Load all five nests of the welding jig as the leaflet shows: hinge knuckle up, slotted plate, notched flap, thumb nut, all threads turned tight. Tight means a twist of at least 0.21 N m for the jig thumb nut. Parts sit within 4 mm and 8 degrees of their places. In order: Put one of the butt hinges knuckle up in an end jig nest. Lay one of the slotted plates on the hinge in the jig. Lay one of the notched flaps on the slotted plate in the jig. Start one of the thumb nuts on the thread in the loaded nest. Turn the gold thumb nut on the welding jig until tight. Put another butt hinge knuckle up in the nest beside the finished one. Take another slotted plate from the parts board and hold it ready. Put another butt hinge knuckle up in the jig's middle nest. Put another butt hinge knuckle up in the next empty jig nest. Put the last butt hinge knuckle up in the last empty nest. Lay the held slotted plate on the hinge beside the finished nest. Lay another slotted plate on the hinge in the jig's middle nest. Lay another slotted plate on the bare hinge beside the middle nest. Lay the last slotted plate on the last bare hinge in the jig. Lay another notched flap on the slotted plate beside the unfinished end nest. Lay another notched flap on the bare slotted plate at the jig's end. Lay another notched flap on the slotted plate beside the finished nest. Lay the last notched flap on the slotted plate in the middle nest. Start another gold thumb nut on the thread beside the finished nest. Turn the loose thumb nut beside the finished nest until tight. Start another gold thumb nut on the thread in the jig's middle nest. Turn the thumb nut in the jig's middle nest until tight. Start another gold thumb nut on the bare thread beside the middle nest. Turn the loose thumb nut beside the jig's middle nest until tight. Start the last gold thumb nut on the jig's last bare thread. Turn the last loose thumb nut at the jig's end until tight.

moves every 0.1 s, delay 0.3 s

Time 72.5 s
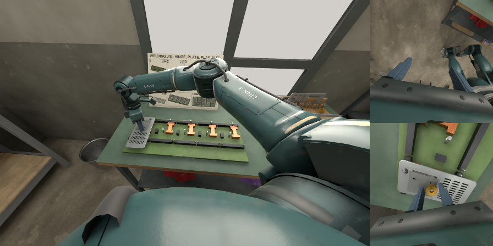C546 R449613352501600500541500409036e517541329 L395574258500600500600500509094e372532187 E475546

R500500500500454500500
R500500500500443500500
R500500500500441500500
R500500500500441500500
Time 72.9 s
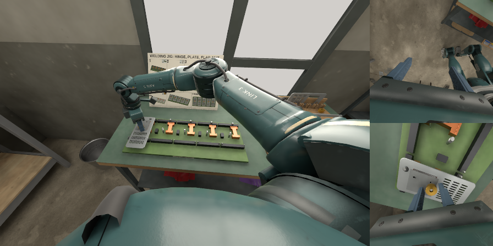C546 R448613352501600500561499421036e517542329 L395574258500600500600500509094e372532188 E475546

R500500500500441500500
R500500500500441500500
R500500500500440500500
R500500500500440500500
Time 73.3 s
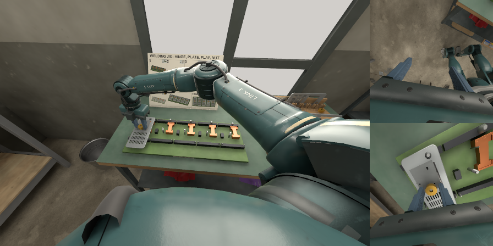C546 R448613352501600500600499493036e517543329 L395574258500600500600500508094e372532187 E475546

R500500500500441500500
R500500500500441500500
R500500500500441500500
R500500500500441500500
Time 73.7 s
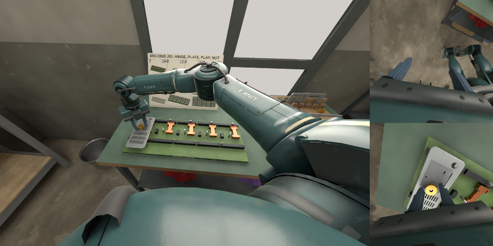C546 R448613352501600500570499571036e517544329 L395574258500600500600500508094e372532188 E475546

R500500500500441500500
R500500500499440500500
R500500500499440500500
R500500500500441500500
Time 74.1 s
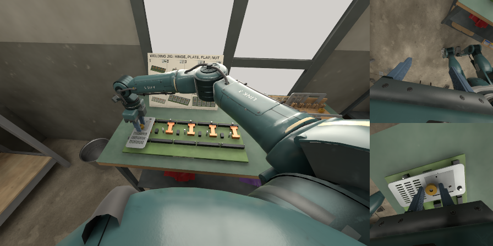C546 R448613352501600500493500600036e518545329 L395574258500600500600500508094e372532188 E475546

R500500500500441501500
R500500500500441500500
R499500500500441500500
R499500500500440500500
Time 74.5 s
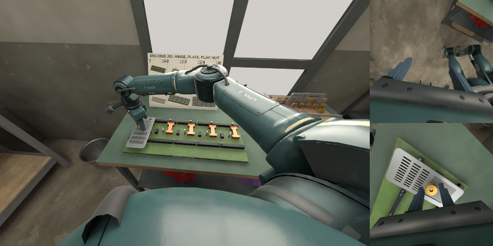C546 R449613352501600500420501560036e518545329 L395574258500600500600500508094e372532188 E475546

R500500500500444500500
R501500500500464500500
hold
R500500500500498500500
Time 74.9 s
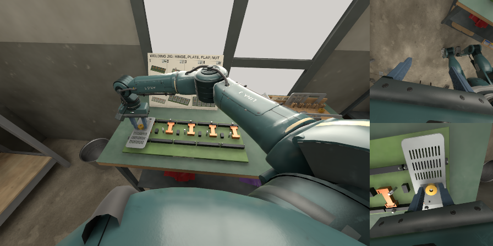C546 R448613352501600500402501479036e518546329 L395574258500600500600500508094e372532188 E475546

hold
R500500500500500500477
hold
hold
hold
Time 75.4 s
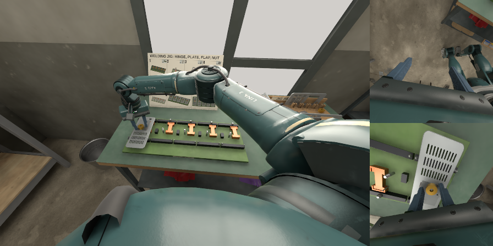C546 R448613352501600500409501458036e518546329 L395574258500600500600500508094e372532188 E475546

R500500500500504500500
R500500500500524500500
R500501500500546500500
R500501500500557500500e498496500
